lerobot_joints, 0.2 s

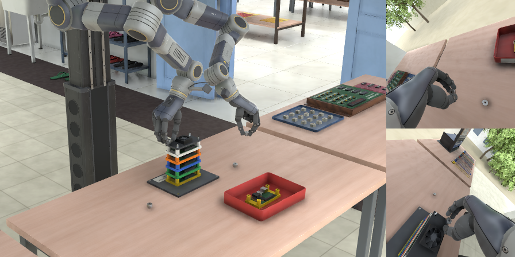R joints -11 89 -130 83 -85 88 1, 367 -50 963, 0 0 -100, 4 -100 0, 22, tips 15 28 124, 23 65 125, 7 65 125, -10 40 66, -21 39 60. L joints 59 63 -123 102 17 -80 113, 435 268 917, 0 -1 -100, -73 -69 0, 9, tips 16 -35 125, 24 -59 125, 6 -60 125, -10 -43 56, -22 -42 51. Torso joints 733. Base. Camera 1613 -1261 1686, -64 68 -37, 72 69 1
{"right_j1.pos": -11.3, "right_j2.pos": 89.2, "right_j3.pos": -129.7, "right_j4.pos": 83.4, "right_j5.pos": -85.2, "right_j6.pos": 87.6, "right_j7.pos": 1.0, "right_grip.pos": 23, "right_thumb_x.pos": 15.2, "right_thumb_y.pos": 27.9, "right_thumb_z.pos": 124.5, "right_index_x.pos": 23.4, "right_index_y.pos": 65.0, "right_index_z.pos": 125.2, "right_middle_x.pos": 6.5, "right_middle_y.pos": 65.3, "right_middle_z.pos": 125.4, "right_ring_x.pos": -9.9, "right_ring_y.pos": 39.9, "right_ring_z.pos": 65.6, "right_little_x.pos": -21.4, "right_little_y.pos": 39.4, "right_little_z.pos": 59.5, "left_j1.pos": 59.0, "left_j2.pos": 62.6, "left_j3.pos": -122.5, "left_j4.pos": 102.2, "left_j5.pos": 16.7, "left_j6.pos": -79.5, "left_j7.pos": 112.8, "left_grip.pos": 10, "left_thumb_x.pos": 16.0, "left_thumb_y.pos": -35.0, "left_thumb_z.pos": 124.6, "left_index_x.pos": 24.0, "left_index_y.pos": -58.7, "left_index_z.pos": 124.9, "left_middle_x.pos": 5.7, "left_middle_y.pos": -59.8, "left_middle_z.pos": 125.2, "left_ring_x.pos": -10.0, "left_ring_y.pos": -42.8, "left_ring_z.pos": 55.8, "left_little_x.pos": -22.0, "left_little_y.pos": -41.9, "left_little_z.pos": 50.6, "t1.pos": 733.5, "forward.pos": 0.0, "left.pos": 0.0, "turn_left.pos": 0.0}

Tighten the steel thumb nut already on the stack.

{"right_j1.pos": -11.3, "right_j2.pos": 89.1, "right_j3.pos": -129.7, "right_j4.pos": 83.2, "right_j5.pos": -85.0, "right_j6.pos": 87.6, "right_j7.pos": 1.2, "right_grip.pos": 14, "right_thumb_x.pos": 15.2, "right_thumb_y.pos": 32.9, "right_thumb_z.pos": 124.5, "right_index_x.pos": 23.5, "right_index_y.pos": 61.1, "right_index_z.pos": 125.2, "right_middle_x.pos": 6.5, "right_middle_y.pos": 60.3, "right_middle_z.pos": 125.4, "right_ring_x.pos": -9.9, "right_ring_y.pos": 39.8, "right_ring_z.pos": 65.3, "right_little_x.pos": -20.9, "right_little_y.pos": 38.7, "right_little_z.pos": 59.2, "left_j1.pos": 59.0, "left_j2.pos": 62.6, "left_j3.pos": -122.6, "left_j4.pos": 102.3, "left_j5.pos": 16.7, "left_j6.pos": -79.6, "left_j7.pos": 112.9, "left_grip.pos": 0, "left_thumb_x.pos": 17.3, "left_thumb_y.pos": -48.1, "left_thumb_z.pos": 120.5, "left_index_x.pos": 23.0, "left_index_y.pos": -53.7, "left_index_z.pos": 123.2, "left_middle_x.pos": 5.5, "left_middle_y.pos": -52.5, "left_middle_z.pos": 122.2, "left_ring_x.pos": -10.2, "left_ring_y.pos": -43.1, "left_ring_z.pos": 55.7, "left_little_x.pos": -21.6, "left_little_y.pos": -41.9, "left_little_z.pos": 50.5, "t1.pos": 733.4, "forward.pos": 0.1, "left.pos": 0.0, "turn_left.pos": 0.0}
